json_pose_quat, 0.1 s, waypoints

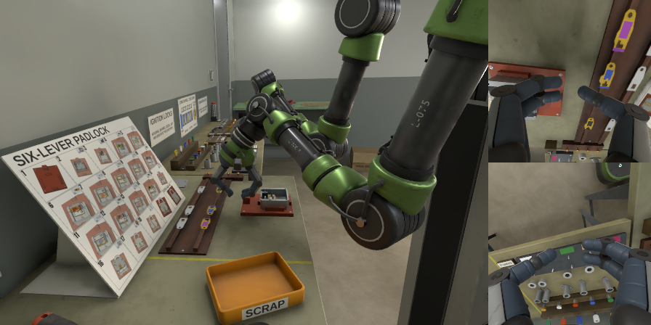R 331 -570 107, 0 0 -100, 17 98 0, 34, tips 0 -26 130, 12 25 131, -12 25 131. L 409 -101 54, 2 0 -100, 100 3 2, 21, tips 0 20 129, 12 -18 131, -12 -18 131. Base. Camera 330 602 372, 8 -95 -30, -100 -8 -2
{"right": {"position": [0.331, -0.570, 0.107], "rotation": [0.002, 0.088, 0.996, 0.000], "gripper": 0.034, "thumb": [0.000, -0.026, 0.130], "index": [0.012, 0.025, 0.131], "middle": [-0.012, 0.025, 0.131]}, "left": {"position": [0.409, -0.101, 0.054], "rotation": [0.008, 0.698, 0.716, 0.008], "gripper": 0.021, "thumb": [0.000, 0.020, 0.129], "index": [0.012, -0.018, 0.131], "middle": [-0.012, -0.018, 0.131]}, "base": [0.000, 0.000, 0.000]}

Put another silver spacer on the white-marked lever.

{"right": {"position": [0.331, -0.571, 0.108], "rotation": [0.005, 0.092, 0.996, -0.002], "gripper": 0.033, "index": [0.012, 0.024, 0.131], "middle": [-0.012, 0.024, 0.130]}, "left": {"position": [0.490, -0.054, 0.054], "rotation": [-0.002, 0.693, 0.721, 0.001], "thumb": [0.000, 0.019, 0.129]}}
